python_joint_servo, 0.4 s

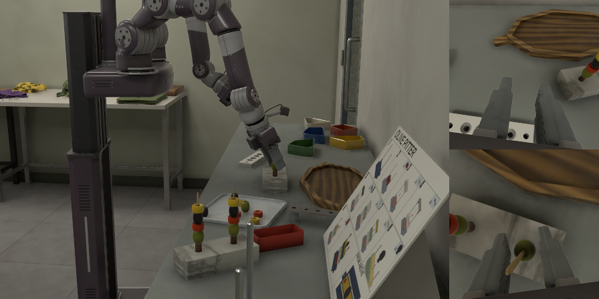R joints 35 50 32 82 87 24 37, 481 -375 939, 43 19 -88, 41 -91 0, 32. L joints -46 12 71 83 26 -43 173, 428 -104 1050, 74 -35 -57, -44 -90 -1, 28. Torso joints 872. Base. Camera 310 -1877 1347, 1 97 -24, 100 -1 0
right.servo_j([0.613, 0.870, 0.552, 1.426, 1.524, 0.419, 0.647])
right.gripper.move(0.032)
left.servo_j([-0.811, 0.218, 1.242, 1.447, 0.445, -0.747, 3.011])
left.gripper.move(0.028)
torso.move(0.872)
base.move(0.000, 0.000, 0.000)

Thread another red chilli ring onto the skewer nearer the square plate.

right.servo_j([0.637, 0.835, 0.562, 1.456, 1.512, 0.425, 0.634])
left.servo_j([-0.812, 0.217, 1.242, 1.448, 0.445, -0.749, 3.011])
